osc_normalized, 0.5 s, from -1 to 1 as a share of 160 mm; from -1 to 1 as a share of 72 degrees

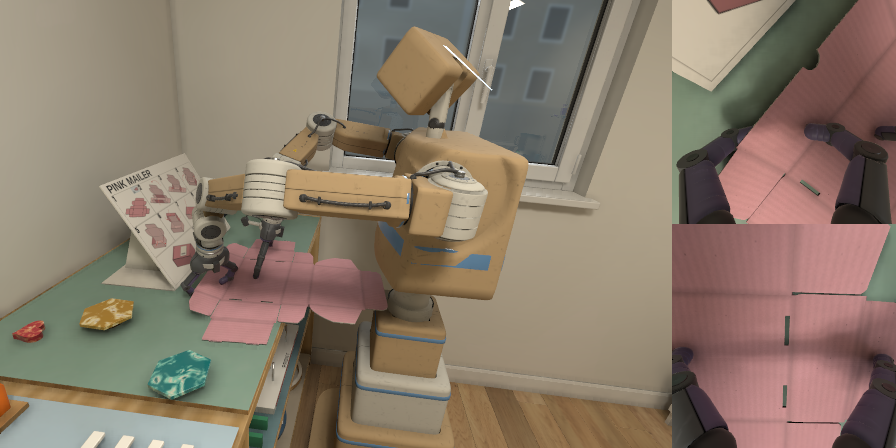R 448 -92 8, 18 1 -98, 7 -100 1, 126, tips 0 -102 126, 0 103 128. L 532 90 18, 17 -31 -94, -68 -72 12, 45, tips 0 30 130, 0 -32 131. Base. Camera 181 823 530, 5 -93 -37, -99 -9 8

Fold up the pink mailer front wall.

[0.001, 0.002, 0.000, 0.000, 0.000, 0.000, -1.00, 0.000, 0.007, 0.001, 0.000, -0.008, 0.000, -0.192, -0.013, 0.208, 0.007, -0.127, -0.002, 0.51, 0.000, 0.000, 0.000, 0.000, 0.009, 0.005, 0.000, 0.000, 0.000]
